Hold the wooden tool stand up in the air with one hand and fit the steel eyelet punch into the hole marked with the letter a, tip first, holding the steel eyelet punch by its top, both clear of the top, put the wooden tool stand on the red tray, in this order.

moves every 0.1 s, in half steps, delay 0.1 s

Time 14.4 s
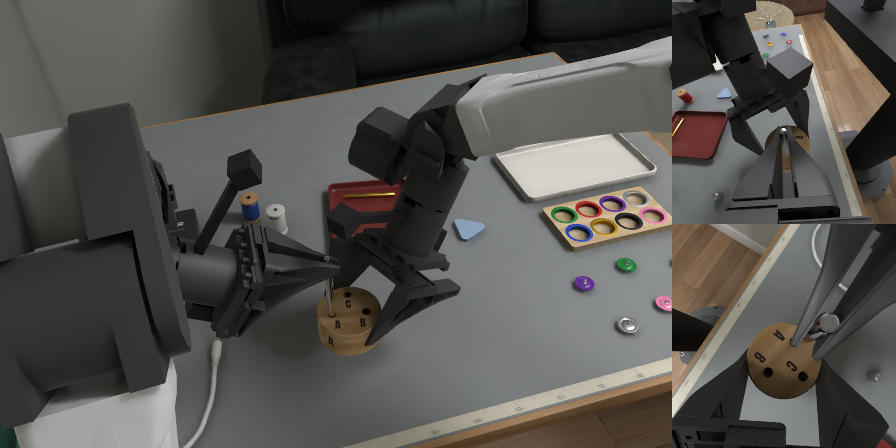C542 R494632357453582468431489572069 L496613358582554519520504402007

L498514501
L503512505
L507510504
L503510503
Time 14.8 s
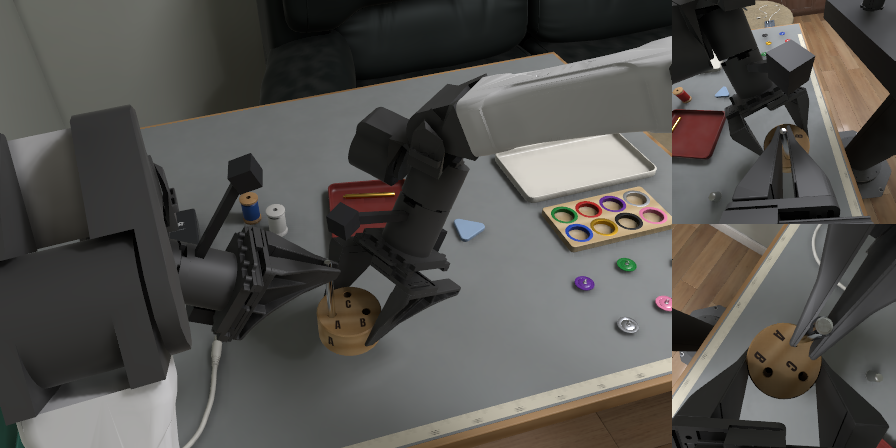C542 R494632357453582468431489572069 L496614358583554517519502402007

L501514496
hold
hold
hold
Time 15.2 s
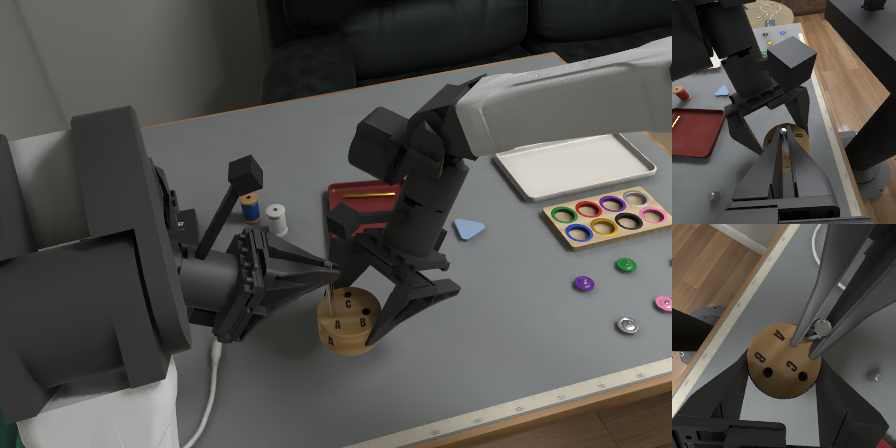C542 R494631357453582468431489572069 L496614359582554518520503402007

L503516497
L502522499
L501526498
L501528498
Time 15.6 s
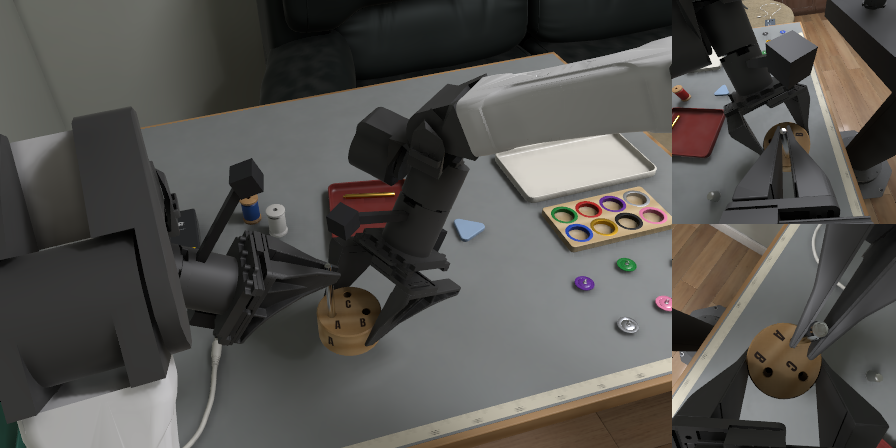C542 R494631357453582468431489572069 L496616359582554518520503402007

L503526497
L503520497
L503516497
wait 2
L503514497498502499519
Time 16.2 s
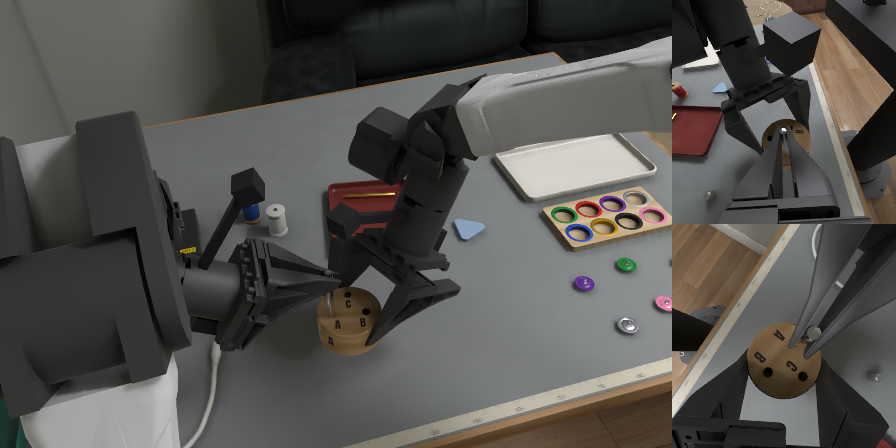C542 R494632357453582468431489572069 L496618359583554518520502402007

hold
L501514498
hold
L489508495500500500500
